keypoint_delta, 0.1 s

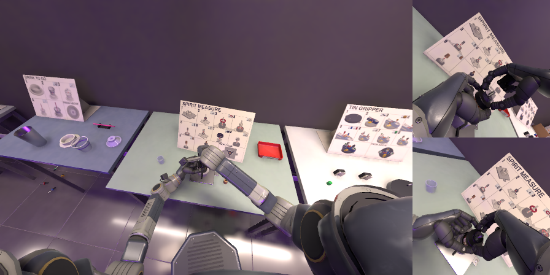R -18 609 357, -1 100 0, -20 0 98, 35, tips 15 22 124, 24 72 125, 6 72 125, -10 41 66, -22 39 59. L -22 634 357, 99 0 14, 14 0 -99, 28, tips 15 -17 124, 16 -75 125, 7 -45 62, -10 -43 56, -22 -42 50. Base. Head -9 50. Camera 730, 0 76 65, 100 0 0

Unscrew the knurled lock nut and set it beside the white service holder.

R499501501475500498530500504t500500500i500500500m500500500r500500500l500500500 L500501500497499515502499486t499482496i501517497m500501501r500500500l500500500 B500500500 E500500
